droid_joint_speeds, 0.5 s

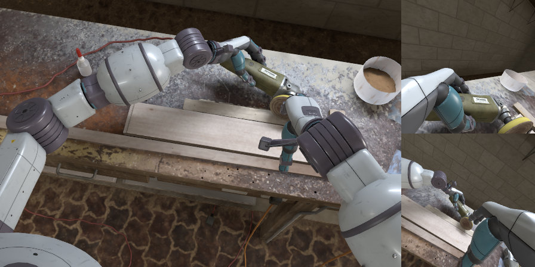R joints 42 110 17 128 94 -67 46, 588 -372 1081, 0 0 -100, 100 0 0, 119, tips 21 -14 152, 30 130 154, 6 130 155. L joints 110 6 -69 69 68 -48 63, 895 -311 884, -19 -69 -70, -98 21 6, 51, tips 15 -17 153, 30 -89 155, 6 -89 154. Torso joints 273. Camera 197 -204 1839, 43 3 -90, 16 -99 5

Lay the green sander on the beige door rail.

[0.01, -0.01, -0.01, 0.00, 0.00, 0.00, 0.00, 0.00, 0.000, 0.000, 0.000, 0.000, 0.000, 0.000, 0.000, 0.000, 0.000, -0.12, 0.33, -0.04, 0.84, -0.64, -0.28, 0.92, 0.70, 0.004, -0.002, -0.002, 0.000, 0.000, 0.000, 0.000, -0.001, 0.002, 0.001]
